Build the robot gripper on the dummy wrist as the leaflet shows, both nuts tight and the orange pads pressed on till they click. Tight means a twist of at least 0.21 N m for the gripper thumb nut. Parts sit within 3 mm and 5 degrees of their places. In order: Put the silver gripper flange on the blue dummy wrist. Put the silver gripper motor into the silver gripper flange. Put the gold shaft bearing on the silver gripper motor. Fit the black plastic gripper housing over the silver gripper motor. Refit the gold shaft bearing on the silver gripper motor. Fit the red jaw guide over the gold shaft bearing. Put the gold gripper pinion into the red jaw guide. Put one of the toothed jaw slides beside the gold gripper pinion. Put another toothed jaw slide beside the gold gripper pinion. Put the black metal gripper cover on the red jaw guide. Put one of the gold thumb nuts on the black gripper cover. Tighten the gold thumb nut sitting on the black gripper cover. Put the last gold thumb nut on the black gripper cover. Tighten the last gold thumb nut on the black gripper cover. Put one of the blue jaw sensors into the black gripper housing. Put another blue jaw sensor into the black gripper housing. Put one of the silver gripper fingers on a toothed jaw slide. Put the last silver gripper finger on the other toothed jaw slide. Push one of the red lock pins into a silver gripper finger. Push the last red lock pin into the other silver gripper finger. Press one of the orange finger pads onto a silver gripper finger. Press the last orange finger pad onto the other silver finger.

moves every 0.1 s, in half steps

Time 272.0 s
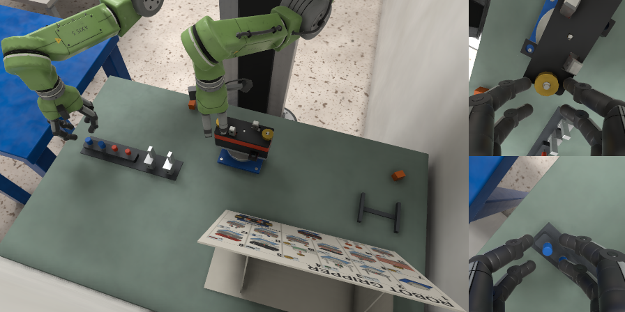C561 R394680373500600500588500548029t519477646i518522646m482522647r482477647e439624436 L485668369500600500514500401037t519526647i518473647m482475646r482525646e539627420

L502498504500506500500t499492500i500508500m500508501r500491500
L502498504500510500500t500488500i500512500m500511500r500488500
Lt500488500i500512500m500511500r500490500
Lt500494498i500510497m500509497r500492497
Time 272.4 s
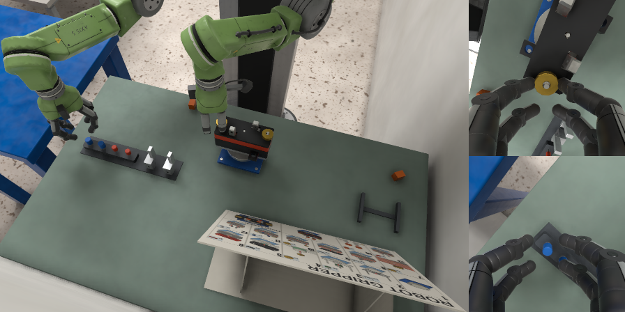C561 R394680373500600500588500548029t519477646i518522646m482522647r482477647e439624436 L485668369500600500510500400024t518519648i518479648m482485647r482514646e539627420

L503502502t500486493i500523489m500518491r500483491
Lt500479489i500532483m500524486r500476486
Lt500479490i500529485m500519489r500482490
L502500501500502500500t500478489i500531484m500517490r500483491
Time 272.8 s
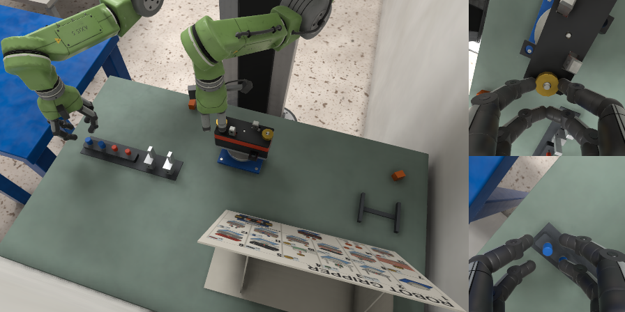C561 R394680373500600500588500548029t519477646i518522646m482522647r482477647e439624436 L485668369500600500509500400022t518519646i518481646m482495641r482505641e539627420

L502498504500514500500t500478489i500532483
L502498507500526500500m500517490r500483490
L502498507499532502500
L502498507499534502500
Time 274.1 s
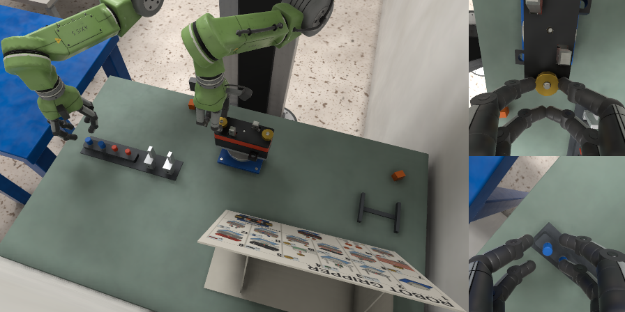C561 R394680373500600500588500548029t519477646i518522646m482522647r482477647e439624436 L485668371500600500475500403024t520520646i518480647m482493642r482506642e540626421

L502500497500472500500t500502500i500499500m500499500r500501500
L502500497500478500500t500502500i500499500m500498500r500502500
Lt500502500i500498500m500498500r500502500
Lt499506500i500494500m500488502r500513502
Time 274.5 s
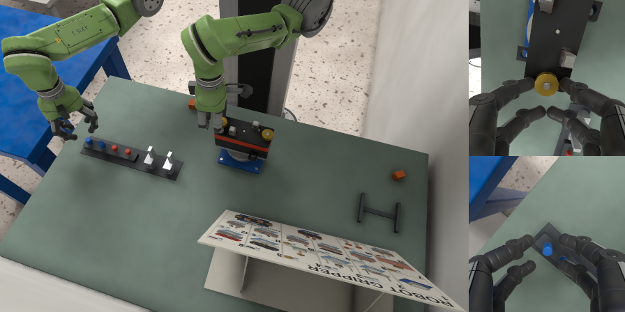C561 R394680373500600500588500548029t519477646i518522646m482522647r482477647e439624436 L485668370500600500487500401029t519522646i518477647m482491642r482508642e539626420

Lt499504500i500493499m500486503r500515503
Li500496499m500486503r500515503
Li500499500m500491503r500509503
Lt500496500i500504501m500501502r500499502
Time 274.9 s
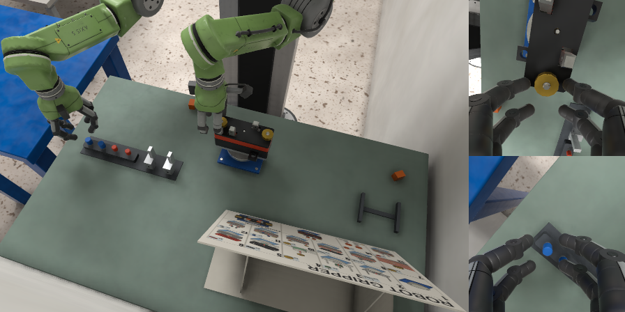C561 R394680373500600500588500548029t519477646i518522646m482522647r482477647e439624436 L485668370500600500487500401037t518526646i518473646m482476646r482524646e540626420

L502498501500498500500t500491500i500510500m500510501r500491501
L502498501500496500500t500488500i500512500m500512500r500489500
Lt500490500i500512500m500506500r500495500
Lt500501500i500499500m500504500r500495500
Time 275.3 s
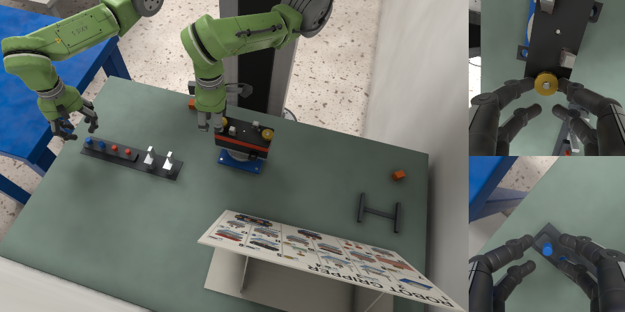C561 R394680373500600500588500548029t519477646i518522646m482522647r482477647e439624436 L484668370500600500489500401024t518519648i518479648m482486647r482515646e539626420

Lt500493497i500511496m500508497r500492497
Lt500484493i500523489m500520490r500480491
Lt500476489i500533484m500528484r500473485
L503500502499504502500t500476489i500532484
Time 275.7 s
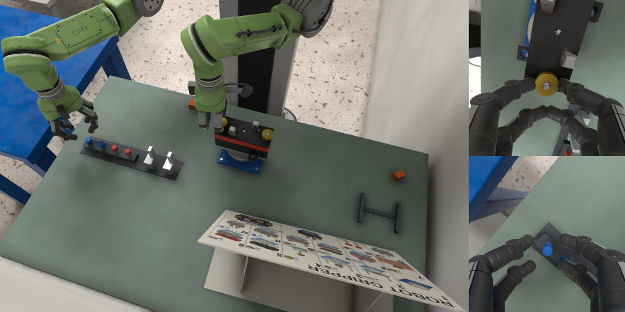C561 R394680373500600500588500548029t519477646i518522646m482522647r482477647e439624436 L485668370500600500488500401022t518518647i518480646m482495643r482506643e539626420

L502498504499514502500t500476489i500533484r500479488
L504498505500524500500m500521488
L502498507500528500500
L502498507500528500500
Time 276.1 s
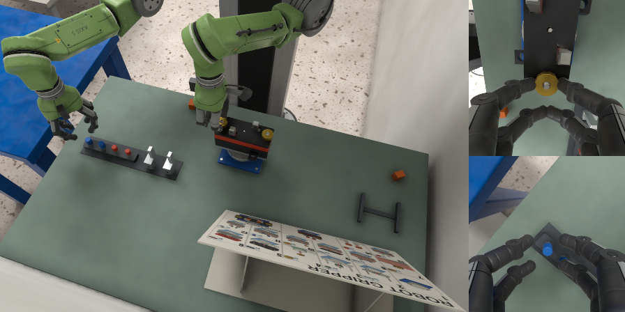C561 R394680373500600500588500548029t519477646i518522646m482522647r482477647e439624436 L485668371500600500471500404021t519518646i518480646m482495643r482506643e540626421

L505498506500528500500
L504498505500526500500
hold
L503498502500504500500
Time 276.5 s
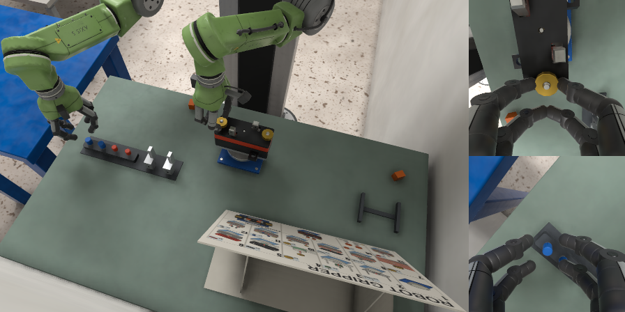C561 R394680373500600500588500548029t519477646i518522646m482522647r482477647e439624436 L485668372500600500458500409021t519518647i518481646m482495643r482506643e541625422

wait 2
Lt499484494i500522491m500514493r500486493
L502498501500498500500t500496499i500506499m500504499r500497499
L501498498500484500500t500501500i500499500m500499500r500501500
L501500498500472500500t500501500i500499500m500499500r500501500
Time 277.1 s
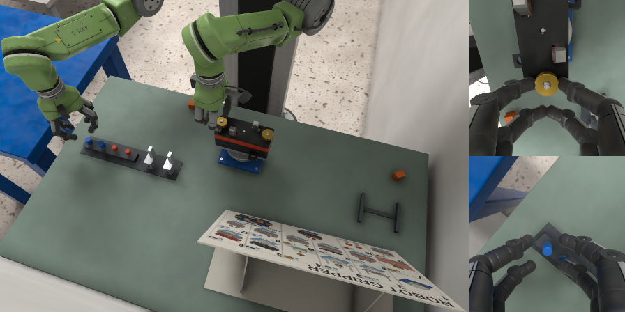C561 R394680373500600500588500548029t519477646i518522646m482522647r482477647e439624436 L485668372500600500463500407024t519519647i518479647m482494644r482507644e540626421

L501500498500478500500t500502499i500499499m500498499r500501499
Lt500502500i500498500m500498500r500502500
Lt500506500i500493500m500489501r500511501
Lt500507500i500492500m500484503r500515503
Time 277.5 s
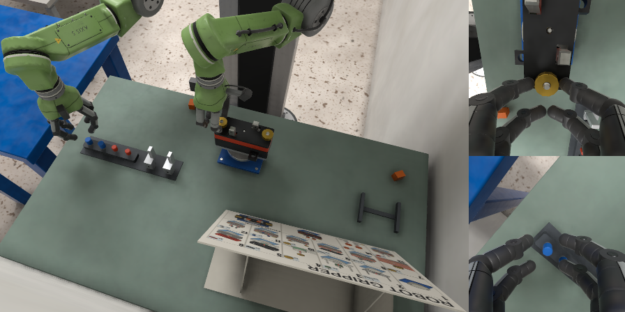C561 R394680373500600500588500548029t519477646i518522646m482522647r482477647e439624436 L485668371500600500472500404030t519523647i518477647m482491644r482510644e540626421

Lt499504500i500495500m500484503r500515503
Li500499500r500510502
Lt499493500i500507500m500504501r500495501
L502498501t500488500i500512500m500511500r500489500
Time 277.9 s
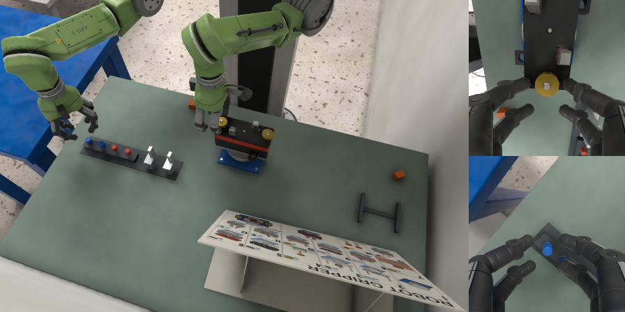C561 R394680373500600500588500548029t519477646i518522646m482522647r482477647e439624436 L485668371500600500472500404037t518526647i518473647m482477647r482523646e540626421

Lt500487500i500512500
L502500501498498499500t500494500i500511500m500505500r500495500
Lt500495498i500506498m500504499r500496499
Lt500487494i500519492m500515493r500485493
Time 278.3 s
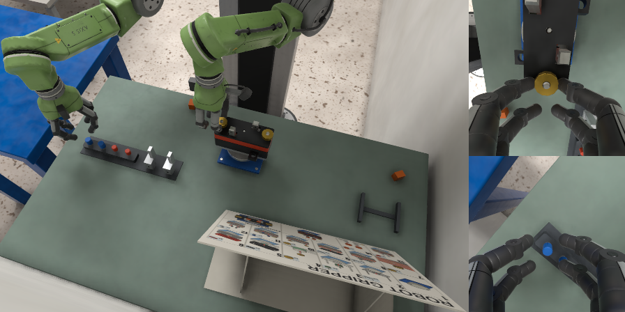C561 R394680373500600500588500548029t519477646i518522646m482522647r482477647e439624436 L485668371501600500473500404024t518519648i518479648m482487646r482513646e540626421

Lt500479490i500529486m500525487r500475487
Lt500478490i500529486m500522488r500478488
L503498502500506503500t500477490i500530486m500519490r500481490
L504498505500518503500
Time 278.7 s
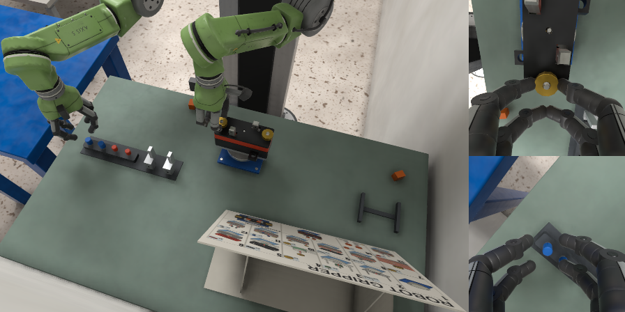C561 R394680373500600500588500548029t519477646i518522646m482522647r482477647e439624436 L485668371500600500471500404022t518518647i518480647m482495643r482505643e540626421

L504500505500528500500
L505500506500532500500
L505498506500530500500
L505498506500530500500
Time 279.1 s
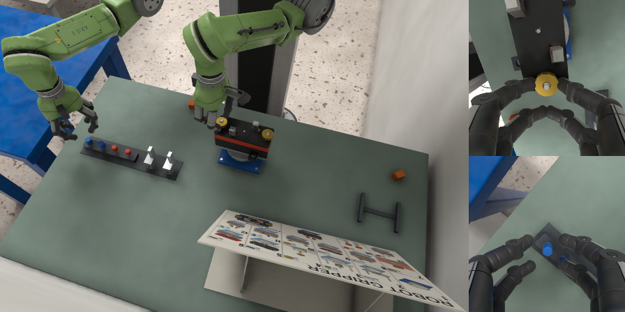C561 R394680373500600500588500548029t519477646i518522646m482522647r482477647e439624436 L485668372500600500451500413022t519518647i518480647m482495643r482505643e541625422

L504500505500526500500
L502500504500514500500t499478491m500517491r500483491
L503498502
hold
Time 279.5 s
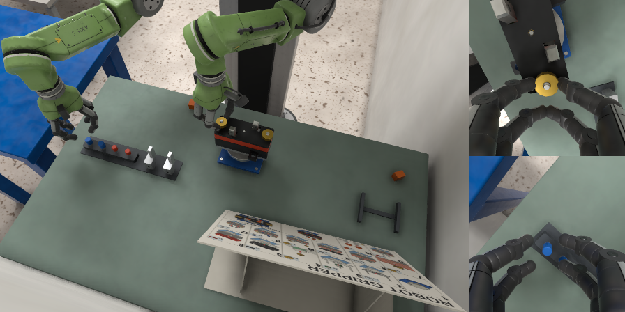C561 R394680373500600500588500548029t519477646i518522646m482522647r482477647e439624436 L485668373500600500441500419022t520518647i518480647m482495643r482505643e541625422

Lt498478491i501529487
Lt499488495i500517494m500510495r500490495
Lt500499500i500502500m500501500r500499500
L502498501500490500500t500501500i500499500m500499500r500501500
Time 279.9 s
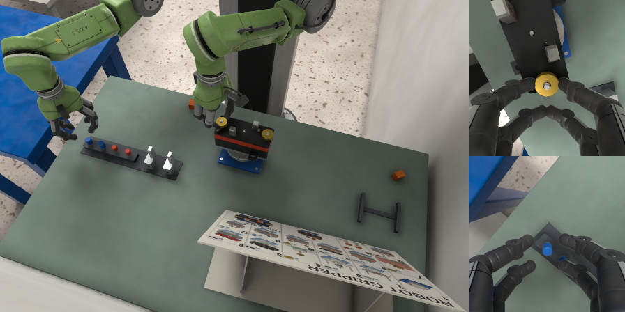C561 R394680373500600500588500548029t519477646i518522646m482522647r482477647e439624436 L485668373500600500443500418024t520520647i518479647m482494644r482506644e541625422

L500498497500466500500t500501500i500499500m500499500r500501500
L498500493500450500500t500501499i500498499m500498499r500502499
L498500493500444500500t500502500i500498500m500498500r500502500
L498500493500440500500t499507499i500492499m500487501r500513501
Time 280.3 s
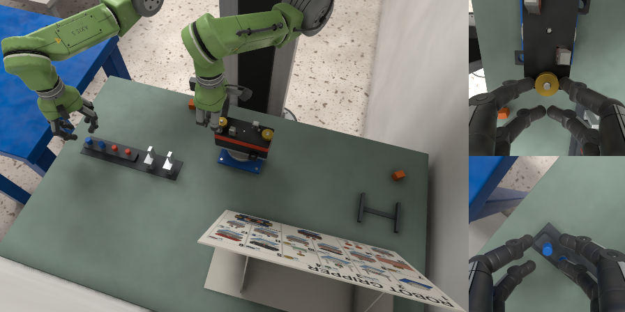C561 R394680373500600500588500548029t519477646i518522646m482522647r482477647e439624436 L485668371500600500478500403029t520522647i518477647m482491643r482508643e540626421

L501500493500440500500t499508500i500492500m500484503r500516503
L502498494499454502500t499505500i500496500m500485503r500515503
L502498497499478502500t499500500i500501500m500491502r500509502
L502498501500494500500m500495501r500505501
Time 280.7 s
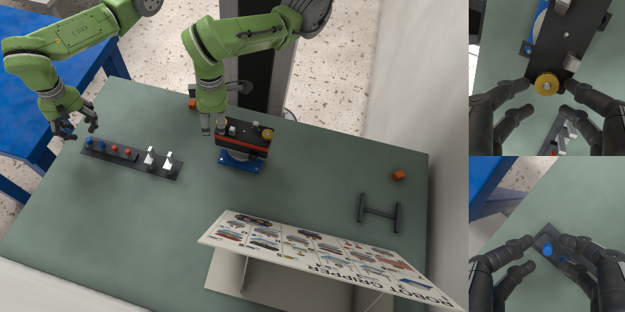C561 R394680373500600500588500548029t519477646i518522646m482522647r482477647e439624436 L485668370500600500505500400039t518528647i518472647m482476646r482524646e539627420

hold
L502500501
L502490501
L502472501
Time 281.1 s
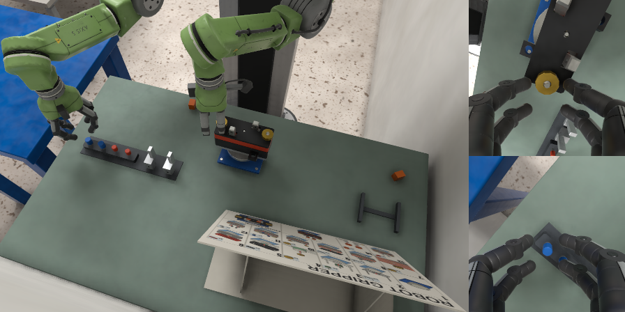C561 R394680373500600500588500548029t519477646i518522646m482522647r482477647e439624436 L484666370500600500505500400037t518527647i518473647m482474647r482526647e539627420

L507458501
L518454499
L543464490500502500500
L578482482500506500500
